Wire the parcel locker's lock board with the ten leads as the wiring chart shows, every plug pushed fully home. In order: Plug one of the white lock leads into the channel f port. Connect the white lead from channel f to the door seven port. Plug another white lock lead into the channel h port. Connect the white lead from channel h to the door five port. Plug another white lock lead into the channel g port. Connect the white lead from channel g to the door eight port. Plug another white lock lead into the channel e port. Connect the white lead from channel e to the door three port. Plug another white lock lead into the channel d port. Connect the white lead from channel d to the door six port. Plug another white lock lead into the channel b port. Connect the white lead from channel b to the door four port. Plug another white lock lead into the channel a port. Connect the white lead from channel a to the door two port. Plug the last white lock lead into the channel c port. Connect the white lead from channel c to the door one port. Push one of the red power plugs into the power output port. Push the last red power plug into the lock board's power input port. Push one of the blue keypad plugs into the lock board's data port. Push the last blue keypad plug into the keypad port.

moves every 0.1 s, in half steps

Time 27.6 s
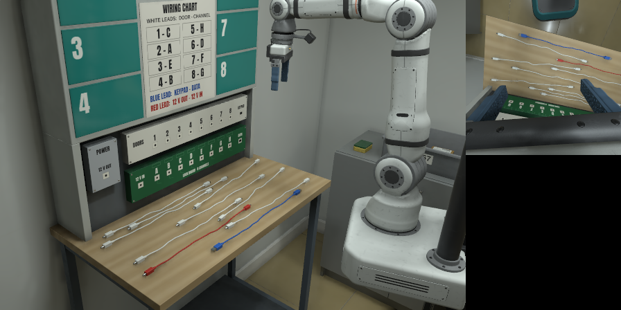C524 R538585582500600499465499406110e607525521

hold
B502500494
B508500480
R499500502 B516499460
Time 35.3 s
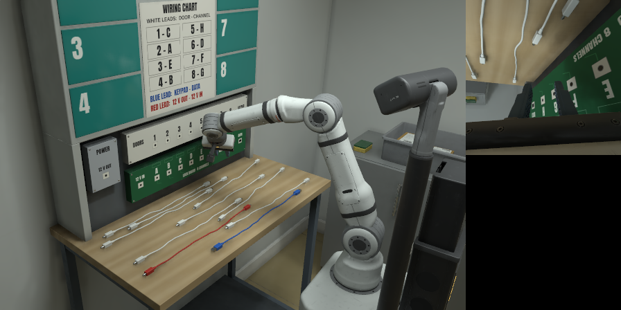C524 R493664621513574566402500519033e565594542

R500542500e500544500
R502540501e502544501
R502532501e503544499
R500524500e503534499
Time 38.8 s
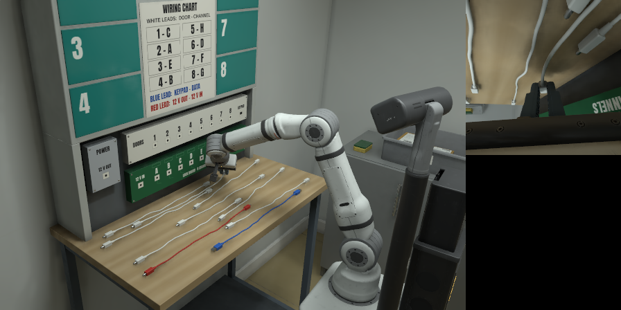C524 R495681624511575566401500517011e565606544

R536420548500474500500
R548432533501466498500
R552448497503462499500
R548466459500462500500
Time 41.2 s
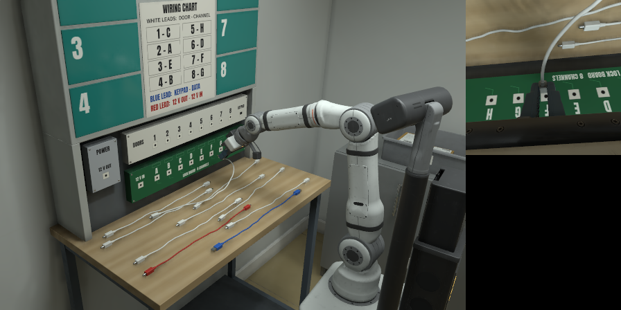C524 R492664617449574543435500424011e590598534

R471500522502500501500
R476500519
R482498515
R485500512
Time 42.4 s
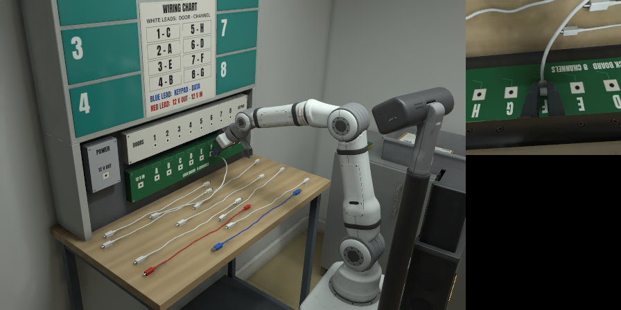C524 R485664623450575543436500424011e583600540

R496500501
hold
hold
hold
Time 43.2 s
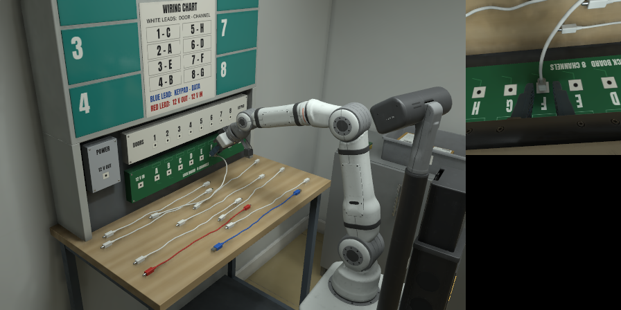C524 R485663622448574543436500423028e584599539

R521446450500484500500
R514444422500472500500
R499456404500462500500
R482472397500460500500
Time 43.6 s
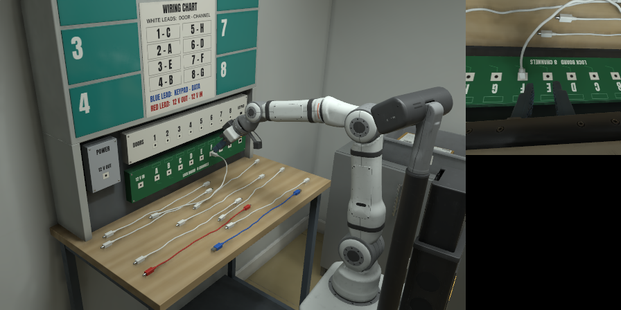C524 R487652606440573532453500412028e593597531

R466490394499458497500
R456502394499458497500
R446516399498458499500
R437528405498458499500
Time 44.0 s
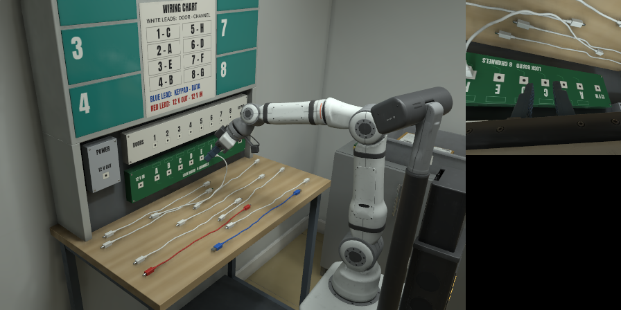C524 R479653585434574514479500402028e595597528

R428542412500458500500
R423550421500458500500
R421558429498460499500
R419562434498458499500
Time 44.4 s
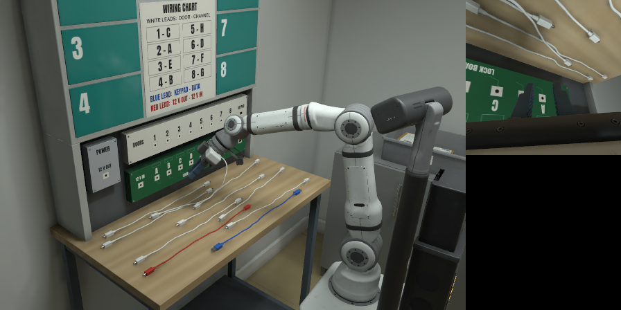C524 R464663570434575495507500400028e585598532

R418566438500458500500
R416566444500458500500
R416564448500460500500
R421562454499462502500
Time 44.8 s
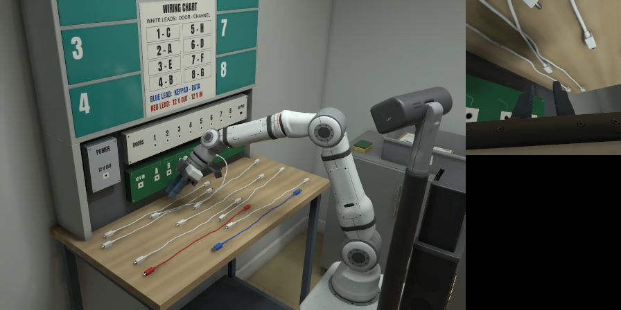C524 R447675558438575477535500406028e568603538

R436550464499470502500
R453536476498478499500
R475518487
R491508495500496500500
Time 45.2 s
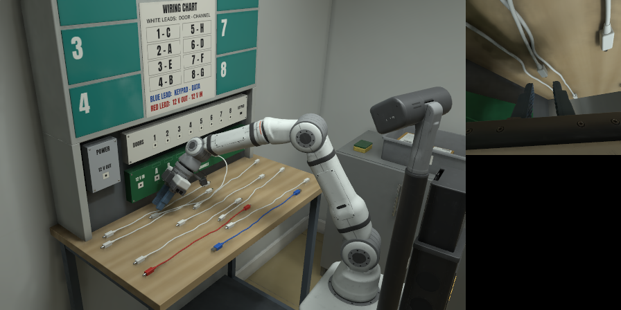C524 R439681554441575468547499412028e556609541

hold
R502500501
hold
hold
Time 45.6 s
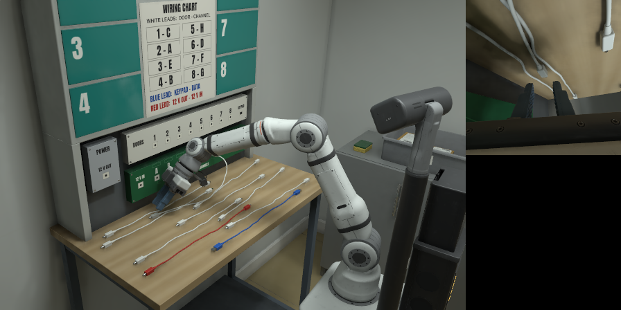C524 R439682554441574469547500412028e556609541

R494516498500504500500
R489532494499506502500
R489538494
R495530496
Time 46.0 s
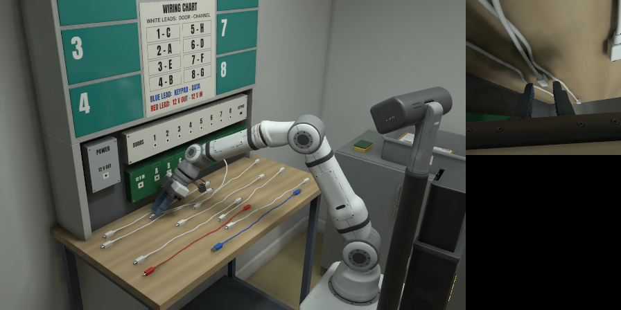C524 R438687553440574470545500410028e554610541

R498516499
hold
hold
R500500500500500500472
hold
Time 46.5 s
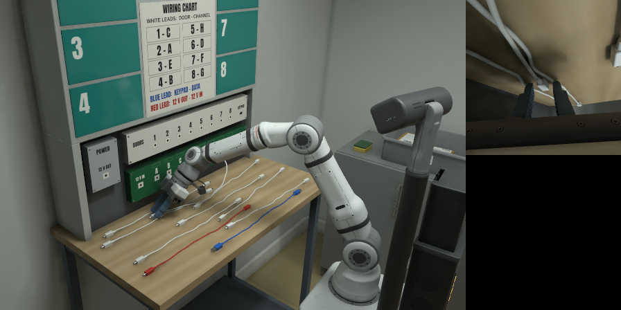C524 R438688553440574470545500411028e554611541

hold
hold
hold
hold
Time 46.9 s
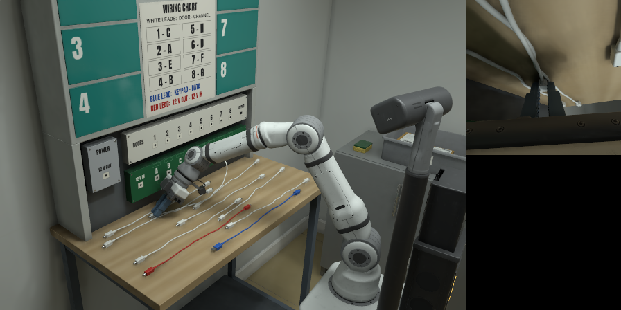C524 R438688553440574470545500411011e554611541

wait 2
R502478501
R507454504500502500500
R524428517500508500500
R542420531500516500500
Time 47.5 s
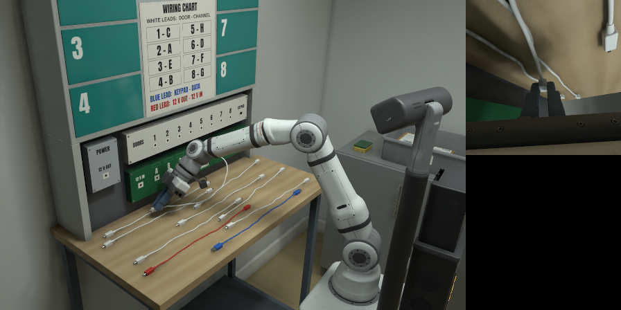C524 R439681554439574471543500410011e557608540

R563420545500524500500
R574430550500530500500
R580440557500536500500
R583444560500538500500
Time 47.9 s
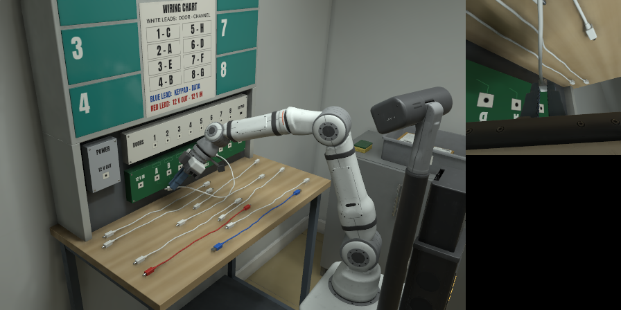C524 R453667564434574484524500403011e573601537

R584448562501540498500
R584452562501540498500
R584456564500540500500
R585458567500538500500
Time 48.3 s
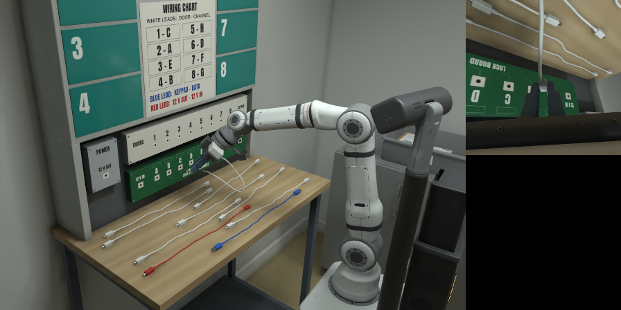C524 R468658575432574500500500400011e589597531

R586460569500538500500
R586462571501540498500
R585462573501540498500
R584460577501540498500
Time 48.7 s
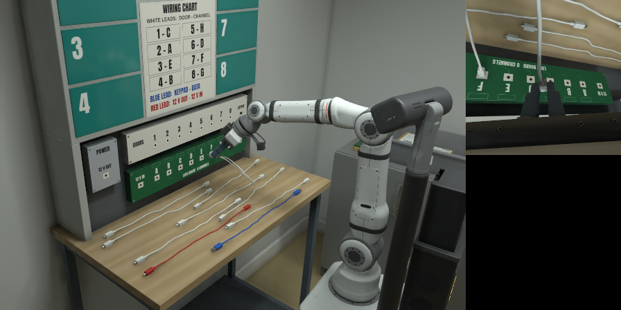C524 R485650589435574518473499404011e599596525

R580462582500540500500
R574460586500538500500
R561460595500536500500
R544458600501532498500
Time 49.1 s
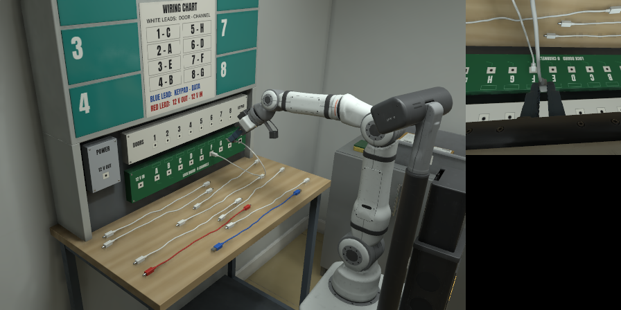C524 R501642606441574534449499414011e602596523

R518464601501526498500
R493472595501518498500
R475486574502510501500
R469494547
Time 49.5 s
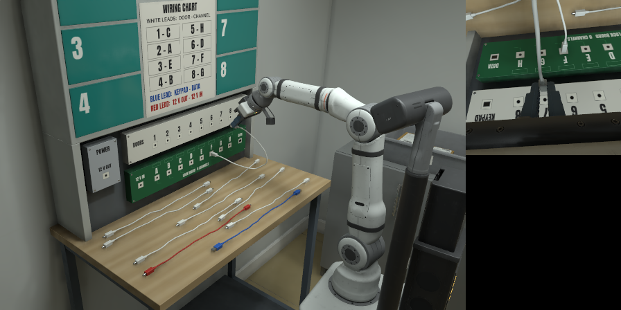C524 R502635627448574543436499423011e594597533

R478498520
hold
hold
hold
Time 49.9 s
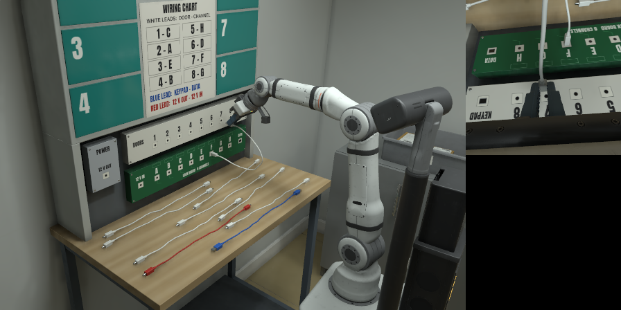C524 R499635629448574544435500424011e591598535

hold
hold
hold
hold
R489494507502500501500
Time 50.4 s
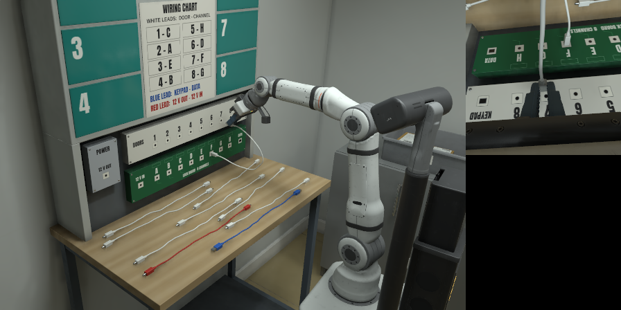C524 R499635629448574544435500424011e592598535

R480490514
R478492516501498503500
R482496515
R485496512502500501500
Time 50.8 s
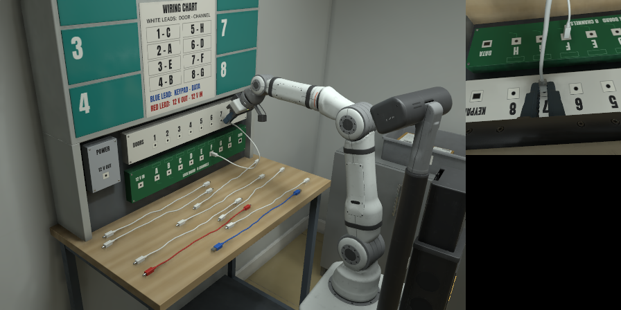C524 R496634632447573544436500423011e589598538

R488498511
R488500511
R485500512501500503500
R482500515
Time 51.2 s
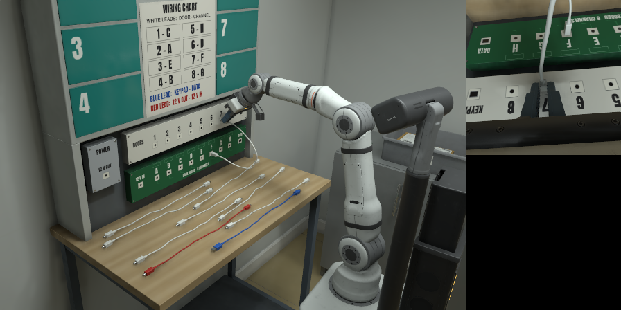C524 R494634633448573544436500423011e587599540

R482502517
R485500512
hold
hold
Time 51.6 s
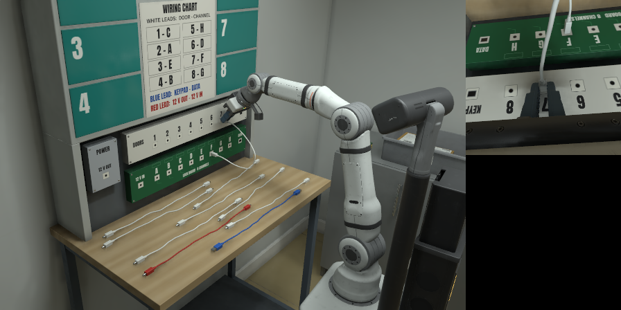C524 R493634634448574543436500423011e586599541

hold
R491500508
R494500504503500503517
R497500503
hold
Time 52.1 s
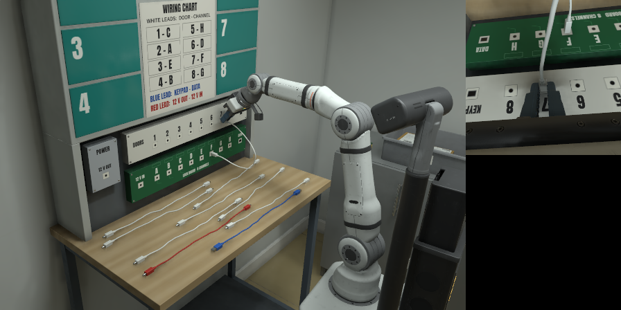C524 R493633634448573544436500423016e586599541

hold
hold
hold
R501496498
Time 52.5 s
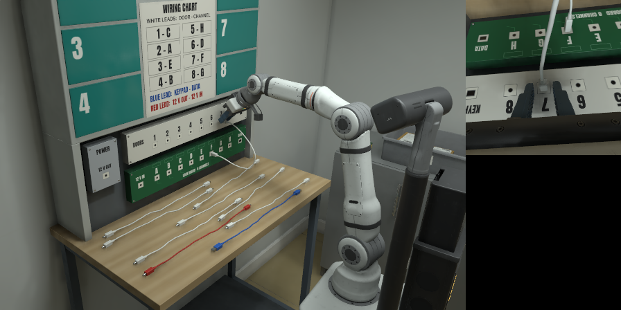C524 R493634634447573544436500423028e586599541

R509482492
R523466487500502500500
R553462486500510500500
R578474495500520500505
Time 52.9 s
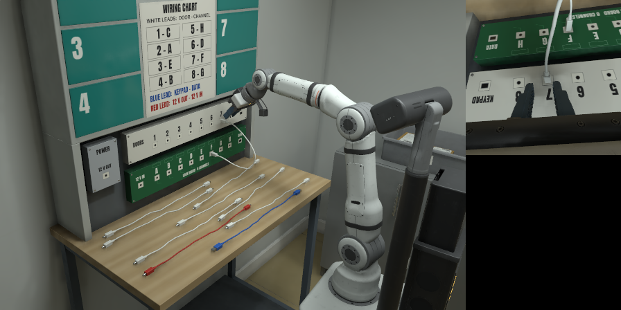C524 R500628632449572547432500426028e589598537

R592506510500528500500
R588536526498534499500
R578562539499538497500
R567574546499538497500
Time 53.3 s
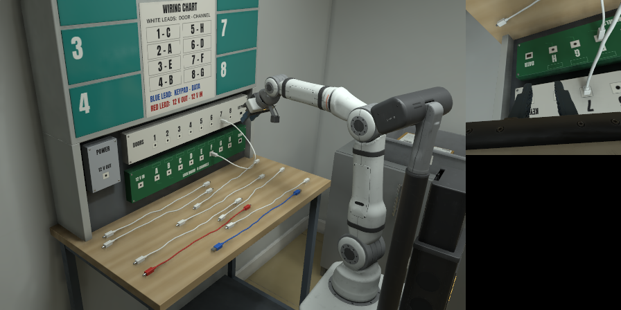C524 R515634637460573555419500442033e596597532

R557584551499538497500
R550588553498538499500
R541592554498538499500
R535592552498538499500
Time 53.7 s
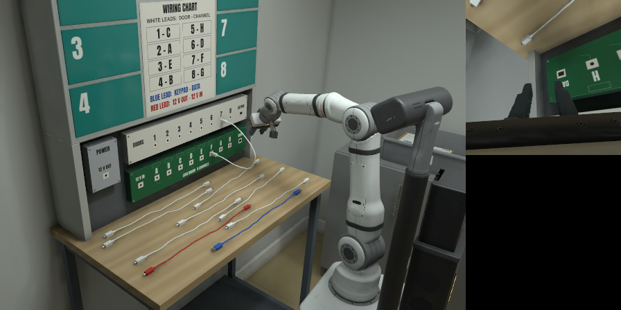C524 R526654648478574564405499468033e593598536

R525596551499538497500
R517596550501538498500
R507594547500536500500
R503588541500534500500
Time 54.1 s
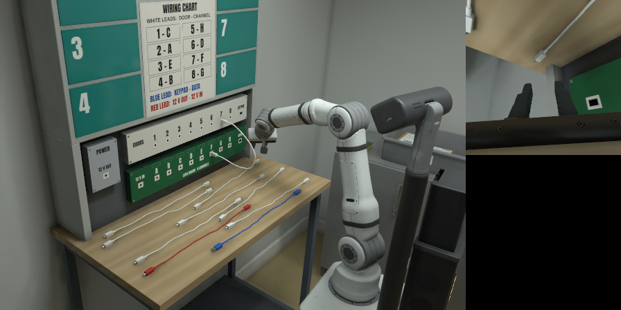C524 R529671657494574567400500490033e585601547

R502570530500526500500
R501550522500518500500
R502524511502510501500
hold
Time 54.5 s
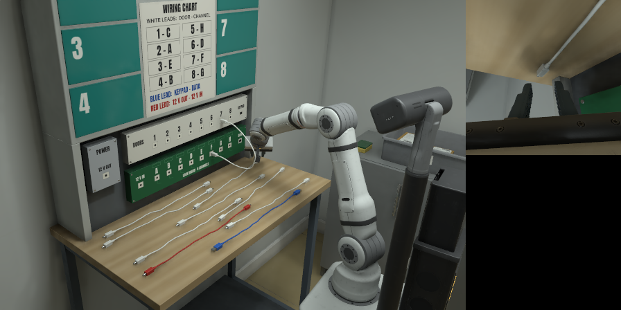C524 R529682662503574567400500505033e579604554

hold
hold
hold
R500518506497504501500
R499536510497508501500
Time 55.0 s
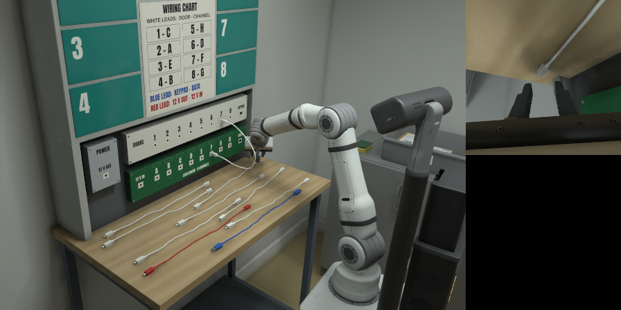C524 R529682663504574567400500505033e578604555

R498544512498508499500
R500532506
R501516503
hold
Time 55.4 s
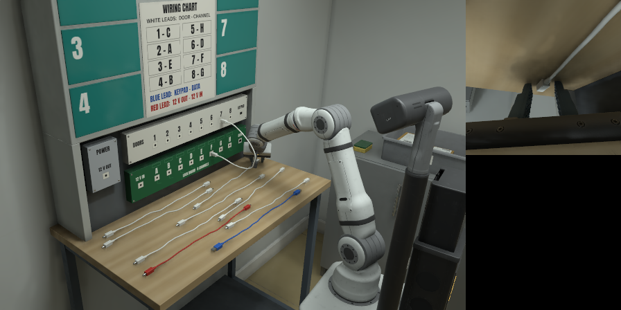C524 R529689664506575566400500509033e576606559

hold
R500500500500500500467
hold
hold
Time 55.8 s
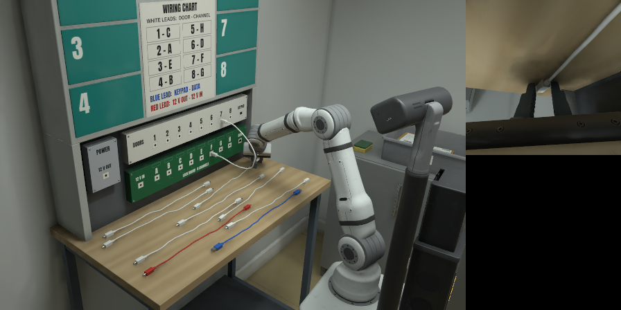C524 R529689664506575566400500509018e576606559

hold
hold
hold
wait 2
R501476498500498500500
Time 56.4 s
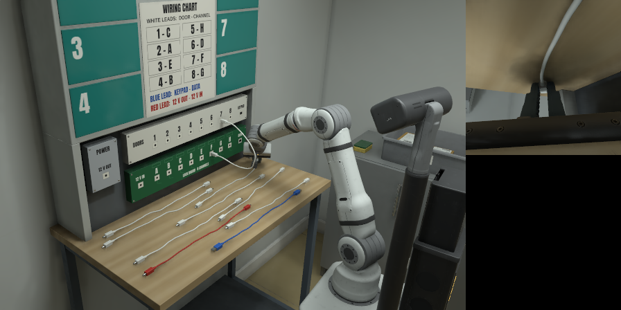C524 R529689664506575566400500509011e576606559

R502452494500494500500
R504426476502484501500
R509416455500474500500
R516420429500466500500
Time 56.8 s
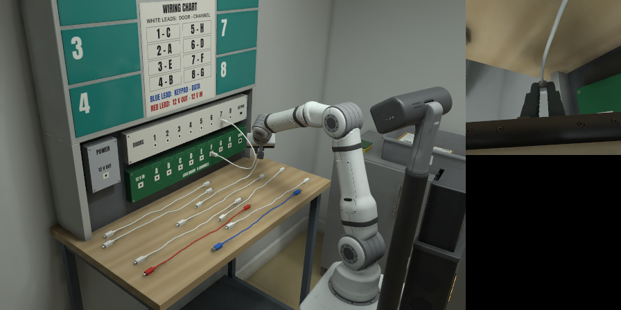C524 R530675658497574567400500496011e582602551

R521434414500462500500
R520452403500462500500
R520462399500462500500
R513474401498460499500
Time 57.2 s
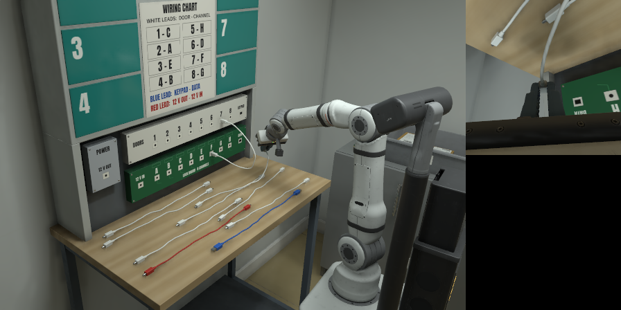C524 R535665639480574564405500469011e596597531

R506482409498460499500
R494492424497460501500
R485500440497460501500
R471502467498460499500
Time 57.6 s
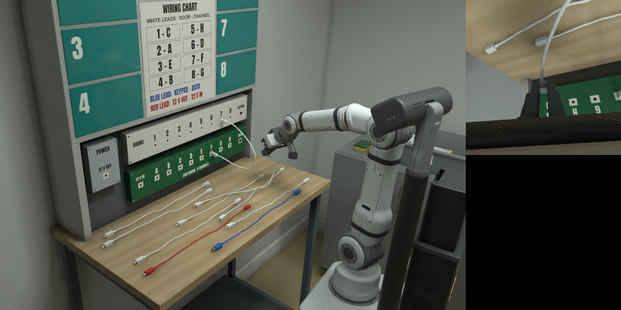C524 R533664624462574555417500444011e605597519

R458504492498460499500
R439502524500464500500
R423502548500468500500
R416502560500476500500
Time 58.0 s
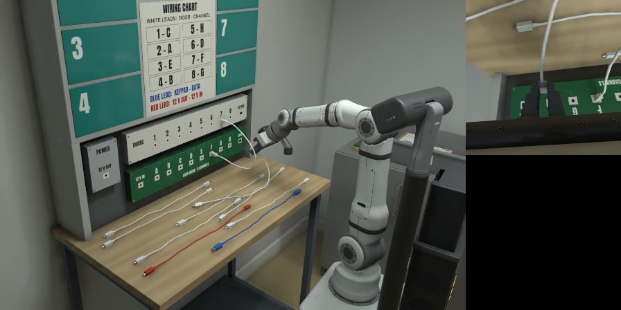C524 R520664630451575544433500426011e600596527

R420502562502486501500
R439500549
R456500536
R476500519499500502500
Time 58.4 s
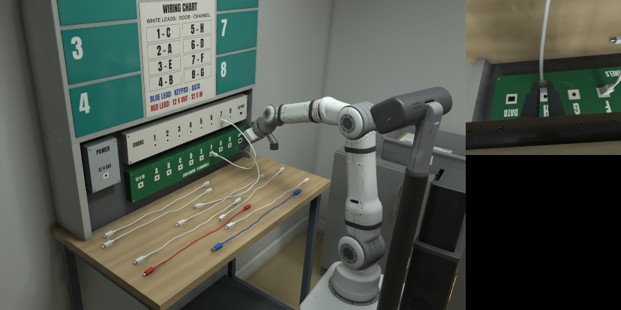C524 R509664639449574543436500424011e591598540

hold
hold
hold
hold
R490498509502500501500
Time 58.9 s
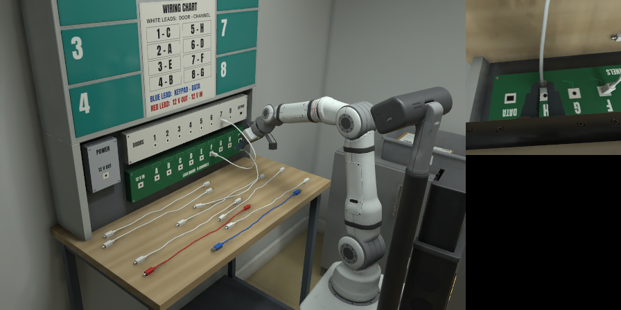C524 R508664639448574543436499423011e590599541

R480496516
R476496519503500499500
R482498515
R485498512502500501500
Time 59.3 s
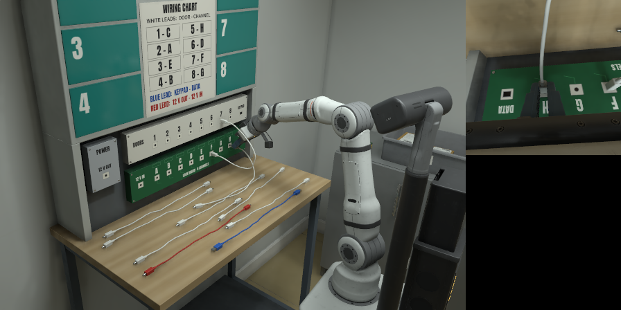C524 R504664642449574544436501423011e587600544

R485500512
R484500516
R483500518
R484500516
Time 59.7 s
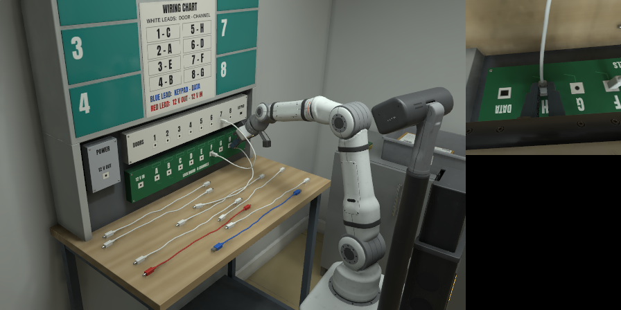C524 R502664644449574543436500423011e585600546

hold
hold
R494500506
R497500503503500503511
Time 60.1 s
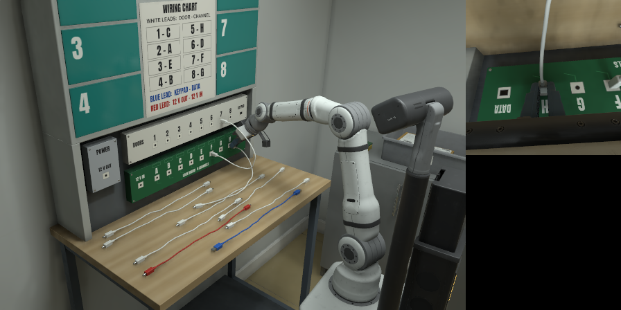C524 R502664644449575543436500423011e585600546

hold
hold
hold
R503494497
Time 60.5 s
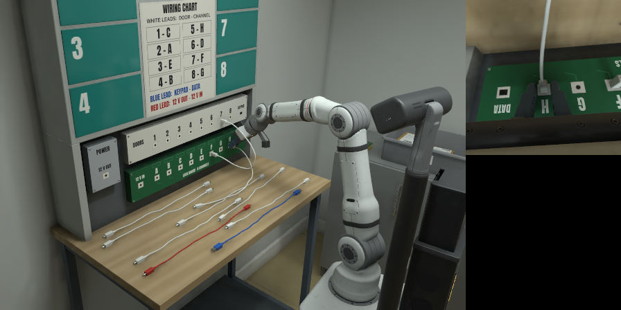C524 R502664644448574544436500423022e585600546

R512476489
R524454481
R536428468
R545412460
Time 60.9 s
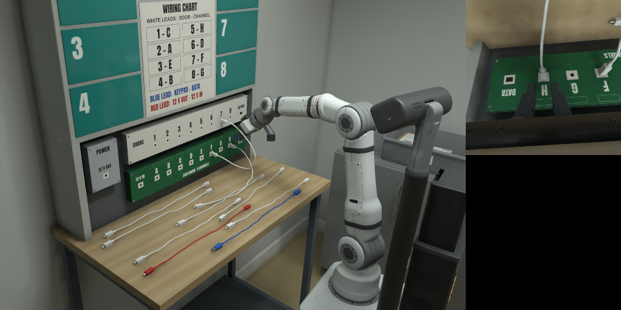C524 R507654640448573544436500423022e590599541

R550402453498498499500
R548402447498492499500
R535412429499482497500
R520426410501472498500
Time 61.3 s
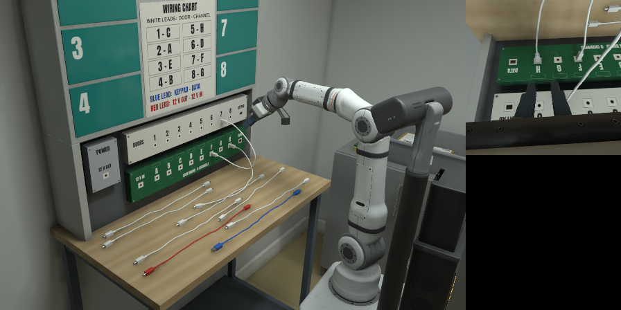C524 R515637630446574540440500420022e598597529

R498452394500464500500
R479476387498460499500
R458504387498458499500
R446526391498456499500
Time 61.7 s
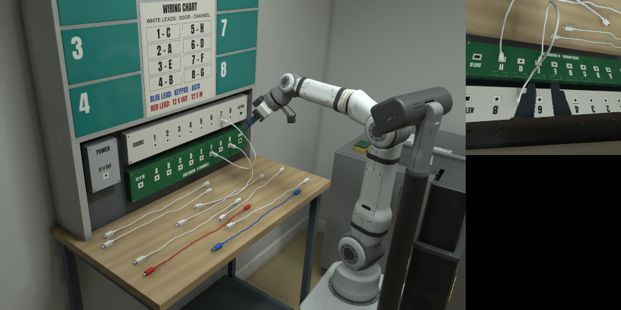C524 R511631605437574523466501406022e605596520

R440546397498456499500
R437558405498456499500
R434570414500456500500
R433578422500456500500
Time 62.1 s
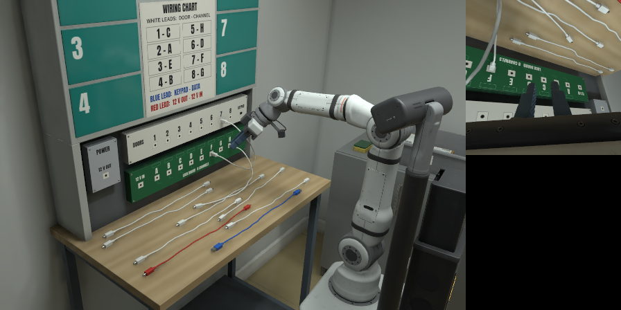C524 R499643586433574503496501400022e605596520

R433588435498458499500
R434594446498458499500
R434602457498458499500
R436604465500458500500
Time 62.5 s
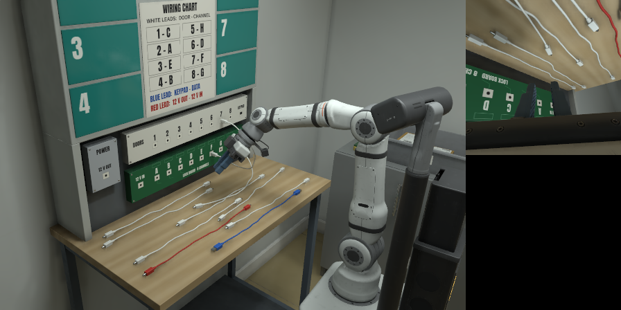C524 R486662576435574484525500403022e596597528

R439604473500460500500
R446598479500464500500
R460580482500470500500
R473558487500480500500
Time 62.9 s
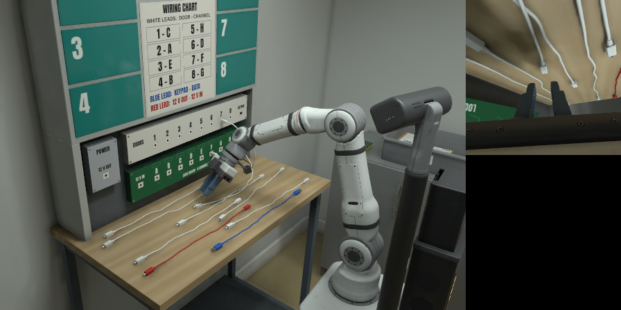C524 R477678572440575470545500411022e581600539

R488528492500490500500
R497510497
hold
hold
